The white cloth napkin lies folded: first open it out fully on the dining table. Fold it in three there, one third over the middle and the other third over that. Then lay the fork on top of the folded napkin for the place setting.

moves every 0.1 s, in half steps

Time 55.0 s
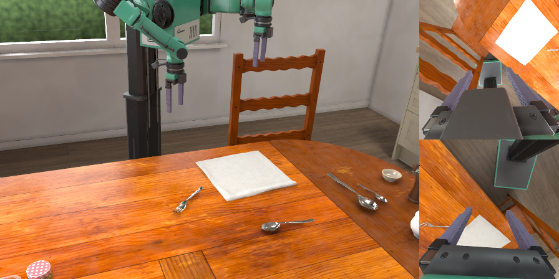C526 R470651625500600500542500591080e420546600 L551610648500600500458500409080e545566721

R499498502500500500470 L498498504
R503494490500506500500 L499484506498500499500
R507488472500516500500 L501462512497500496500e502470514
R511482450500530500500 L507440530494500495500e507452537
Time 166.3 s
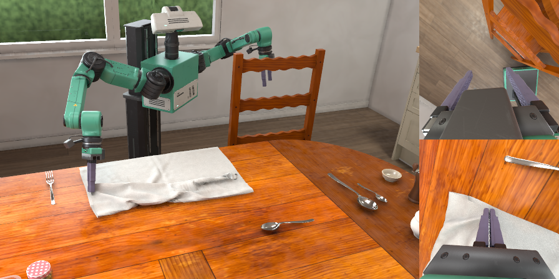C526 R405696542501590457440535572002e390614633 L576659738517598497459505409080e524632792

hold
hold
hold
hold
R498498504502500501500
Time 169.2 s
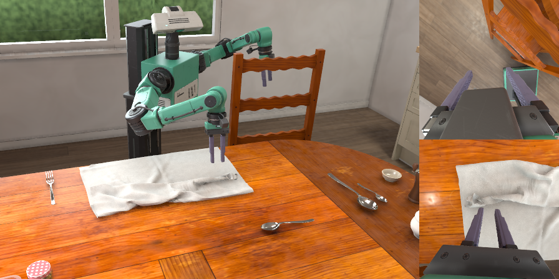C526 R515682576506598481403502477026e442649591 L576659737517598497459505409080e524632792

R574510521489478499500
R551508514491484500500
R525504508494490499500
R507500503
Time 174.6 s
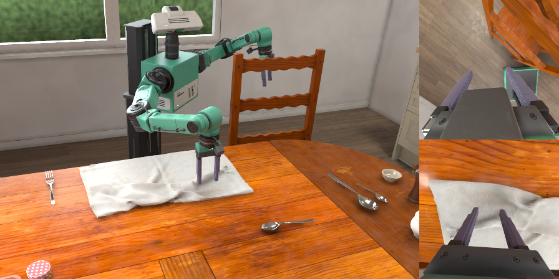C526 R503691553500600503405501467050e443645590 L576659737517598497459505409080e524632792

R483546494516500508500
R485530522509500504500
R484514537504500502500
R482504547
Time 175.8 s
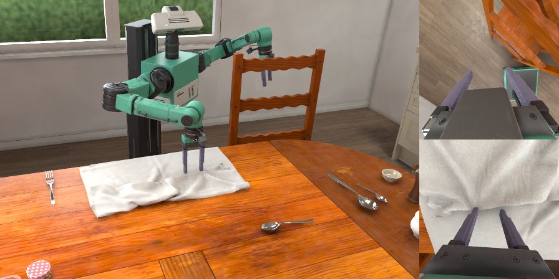C526 R490697585501600497406500467050e419630596 L576659738517598497459505409080e524632792

R498464577506500501500
R518450582510500503500
R537454589509500504500
R550464598507500503500
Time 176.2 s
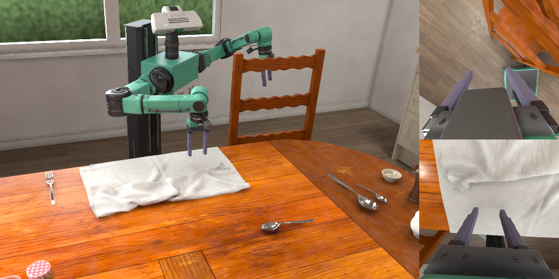C526 R495688604499600502406500467050e423634594 L576659738517598497459505409080e524632792

R557478606508500502500e601588476
R557492608508500502500e612576490
R553502601508500502500e606550501
R548508593508500502500e591518504
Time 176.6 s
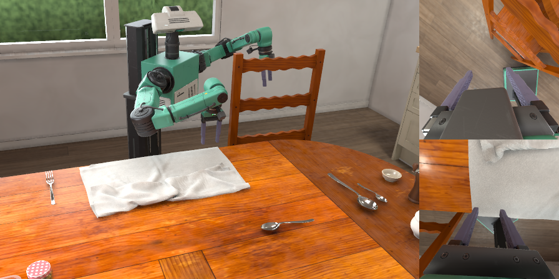C526 R507687626497600508406500467050e445650591 L576659738517598497459505409080e524632792

R537512571e566502506
R523512549504500500500e544496506
R510506525
hold
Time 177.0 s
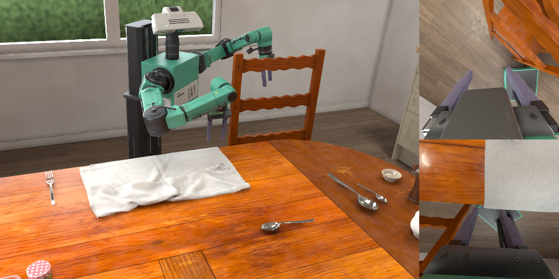C526 R512689635496599510406500467050e456650592 L576659738517598497459505409080e524633792

hold
R498500499500500500500
hold
hold
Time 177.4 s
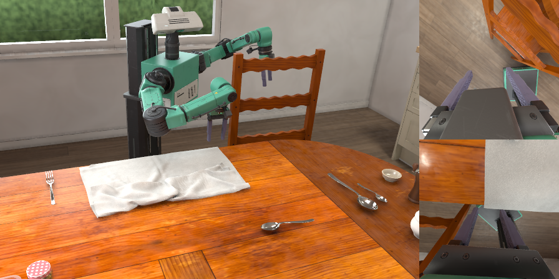C526 R512689635496599510406500467050e456650592 L576659738517598497459505409080e524632792

R494522490504500500478
R489544481506500501500
R489548486
R495540493502500501500
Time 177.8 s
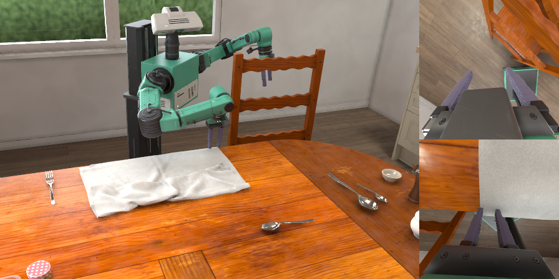C526 R510697632496599513406500467028e451651592 L576659737517598497459505409080e524632792

R498524499
hold
hold
hold
hold
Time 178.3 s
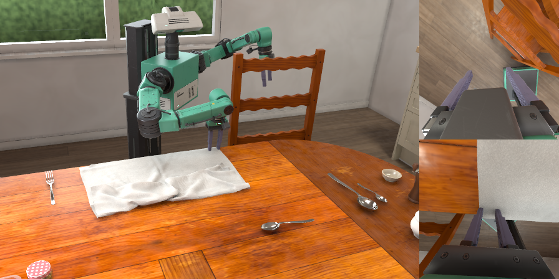C526 R510699632496599513406500467028e450652592 L576659738517598497459505409080e524632792

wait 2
R499504502500500500490
R499504502500500500490
R499506502500500500490
R499506502500500500490
R497504501500500500491
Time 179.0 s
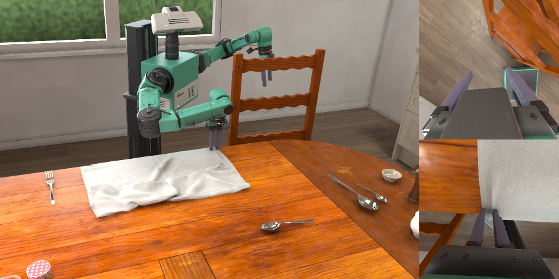C526 R510699632496599513405500467016e450652592 L576659738517598497459505409080e524632792

R498504499502500501492
hold
R498506499500500500495
hold
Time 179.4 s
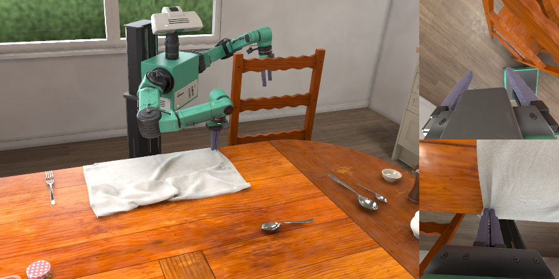C526 R510699632496599513406500467002e450652592 L576659738517598497459505409080e524632792

hold
hold
hold
R501482494
R505458485
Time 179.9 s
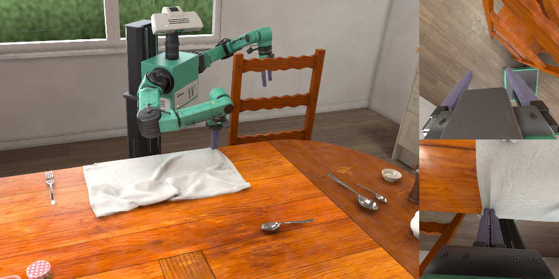C526 R511696631496599513405500467001e450652592 L576659738517598497459505409080e525633792

R513430473
R518414462503500499500
R523412449504500497500e515460496
R528420434504500495500e509450495
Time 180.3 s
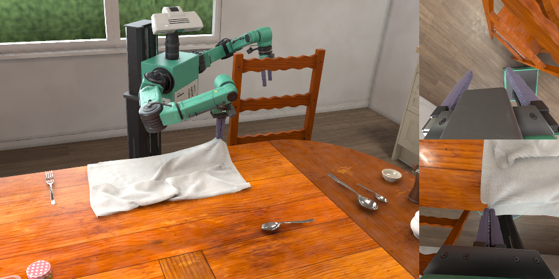C526 R515679621497599515406502467001e453646591 L576659738517598497459505409080e524632792

R532436420503500495500e508456497
R535456410503500495500e513468500
R537478402503500495500e517480502
R537500400503500493500
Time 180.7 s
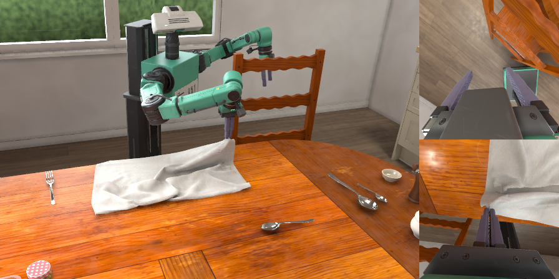C526 R523671602500598520406507467001e456639591 L576659738517598497459505409080e524632792

R534526403503502493500
R530546406503502495500
R525560417503500495500
R522566428
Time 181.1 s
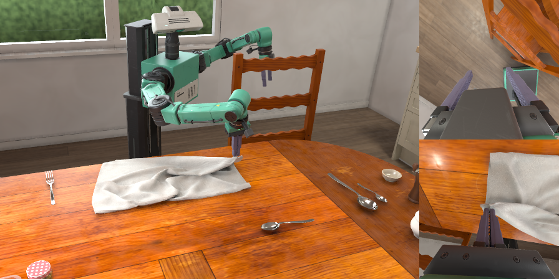C526 R530680582504597524406511468001e461640592 L576659737517598497459505409080e524632792

R516568443499500497500
R513562455499502497500
R508552466
R504540478499500497500
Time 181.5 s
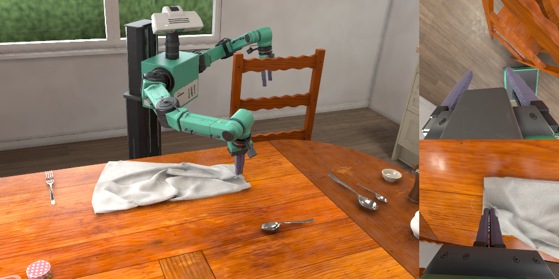C526 R532693573505597524406513469001e467642594 L576659737517598497459505409080e524632792

R501522489
R499508497
hold
hold
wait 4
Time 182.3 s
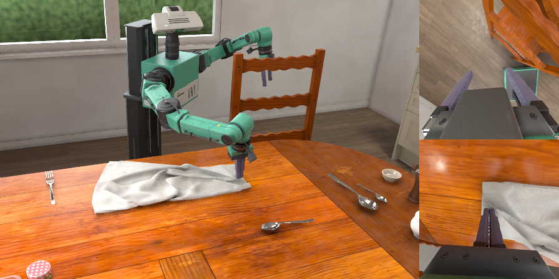C526 R533695572506597524406513469001e467643594 L576659738517598497459505409080e524632792

R499498502500500500526
hold
hold
hold
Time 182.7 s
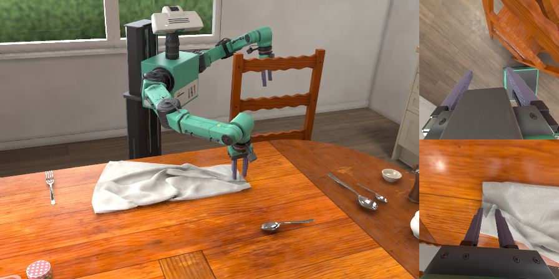C526 R533695572505597524406513469027e468643595 L576659738517598497459505409080e524632792

hold
hold
R495486502
R492462503
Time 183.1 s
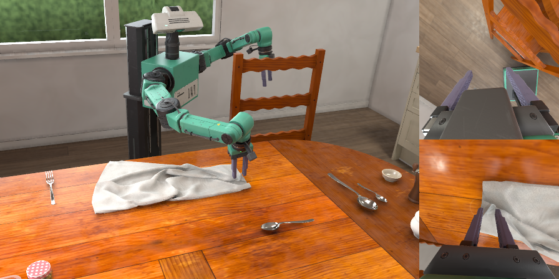C526 R532693572506597524406513469027e467643594 L576659737517598497459505409080e524632792

R475444506
R447442508502500501500
R418452509504502502500
R395468509507502503500
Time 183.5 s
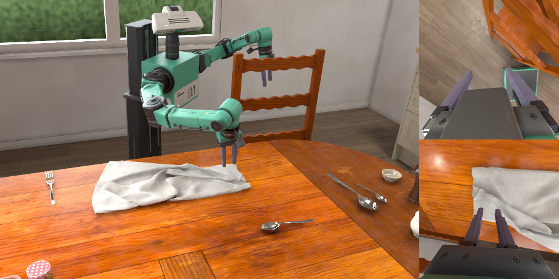C526 R520682574505597525406513470027e456640591 L576659738517598497459505409080e524632792

R381482511508502506500
R374488512510502507500
R367492513509502509500
R363494516511502510500
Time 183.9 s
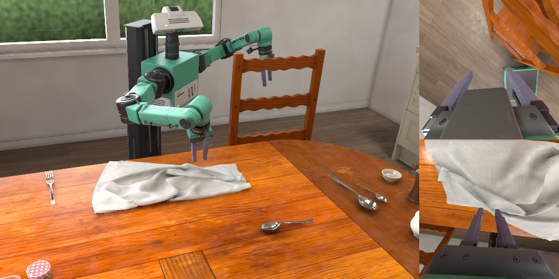C526 R492680576501595530404510472027e433639591 L576659737517598497459505409080e524632792

R361496521511502510500
R358498527512502508500
R358500531510502507500e401468557
R358504536510502507500e411458568
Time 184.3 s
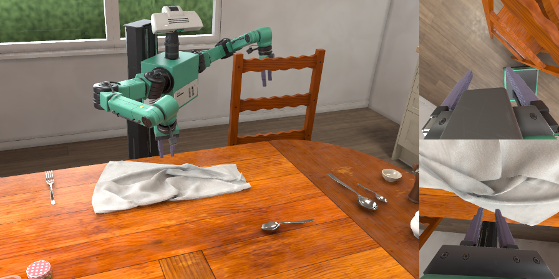C526 R462680582497593536404507474027e409631601 L576659737517598497459505409080e524632792

R364510536510502507500e425440577
R369512536509502509500e444430578
R379514534507502508500
R388516534505500507500
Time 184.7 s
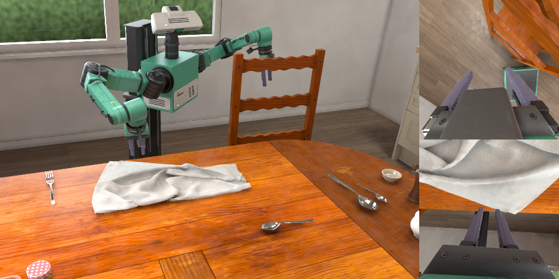C526 R435683589493591541403503476027e396619618 L576659738517598497459505409080e524632792

R395518533506500505500
R404518533506502505500
R420516528505502504500
R438514523503500504500
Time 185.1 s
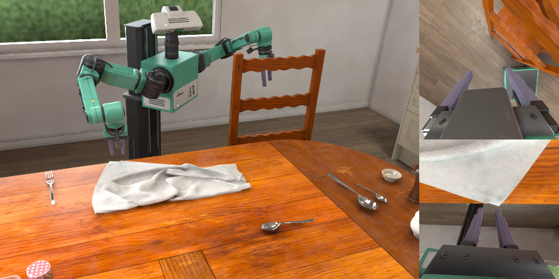C526 R416687595491589545403501477027e390616630 L576659738517598497459505409080e524632792

R460510514503500504500
R483504507
hold
R500498500
hold
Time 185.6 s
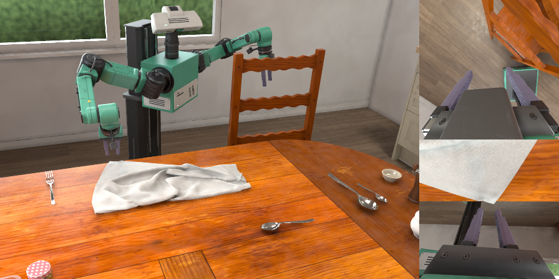C526 R413688597490588546403500477027e389615632 L576659737517598497459505409080e524632792

hold
hold
R502500501
hold
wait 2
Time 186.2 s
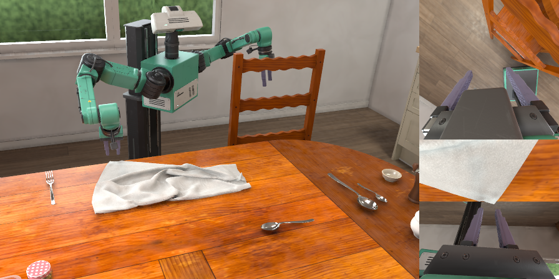C526 R413688597489588546403500477027e389615632 L576659738517598497459505409080e524632792

R497522501e497514496
R496544500e495522491
R496548498
R498540499
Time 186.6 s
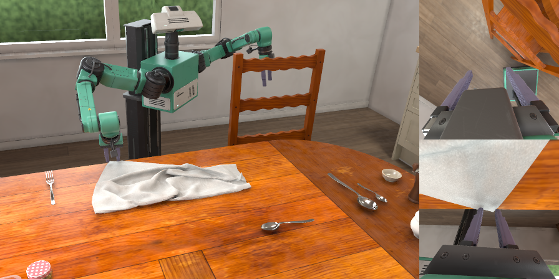C526 R412697597490588546403500477027e389619630 L576659737517598497459505409080e524632792

R499522502
R499506502
hold
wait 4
R499504502500500500490
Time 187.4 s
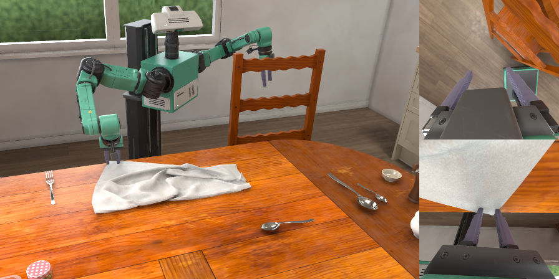C526 R412698597489588546403500477028e389619629 L576659738517598497459505409080e524632792

R499504502500500500490
R500504500498500499491
R500504500498500499491
R500504500500500500495
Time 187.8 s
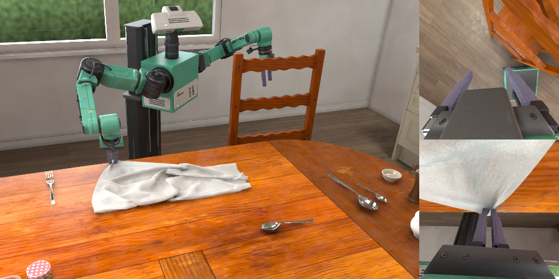C526 R412698597489588545403500477008e389619629 L576659738517598497459505409080e524632792

hold
hold
hold
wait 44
R503482493498500499500
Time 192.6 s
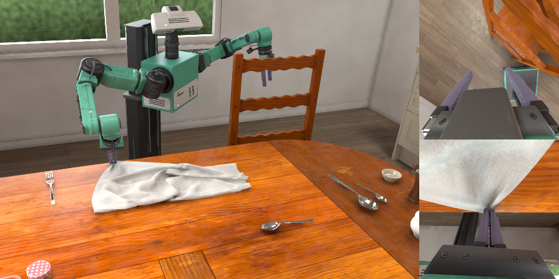C526 R412698597489588546403499477002e389619629 L576659738517598497459505409080e524632792

R507460481496498498500
R512438466496498500500
R516424452493498501500
R520424436491496500500
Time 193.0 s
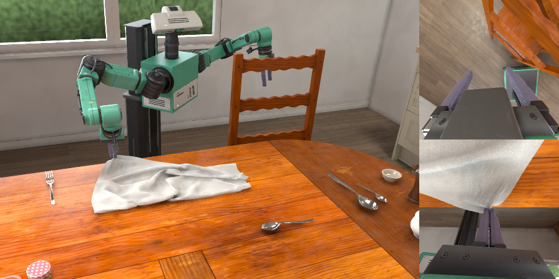C526 R415686589488590542403499476002e391616627 L576659738517598497459505409080e524632792

R522434424488494501500
R521450412488494503500e541484449
R516464403488494503500e552478443
R508482397486494502500e552490443
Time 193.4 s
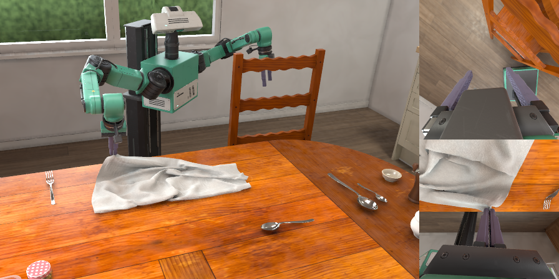C526 R419674571486593534404495472002e400613616 L576659737517598497459505409080e524632792

R502500394483494503500
R494520397483494503500
R486534400483494503500
R483546407486494502500
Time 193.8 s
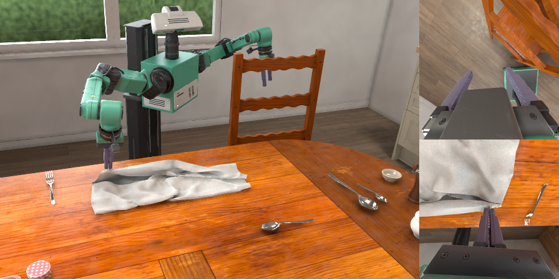C526 R419678548483596523405491469002e410618604 L576659737517598497459505409080e524632792

R479552419486494502500
R480554432488494503500
R481550444489494504500
R484542459492496503500
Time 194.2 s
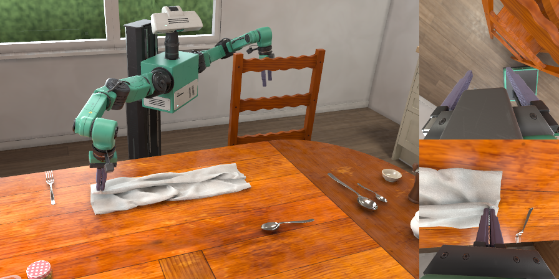C526 R415689533482597516407488466002e419629596 L576659737517598497459505409080e524632792

R488534474
R491520487
R495506496497500501500
hold
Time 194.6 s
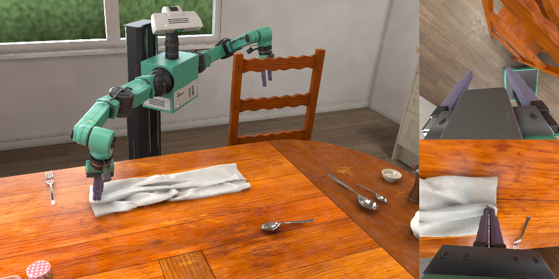C526 R413694530481597514407486466002e423634594 L576659737517598497459505409080e524632792

hold
hold
R499498502500500500514
hold
hold
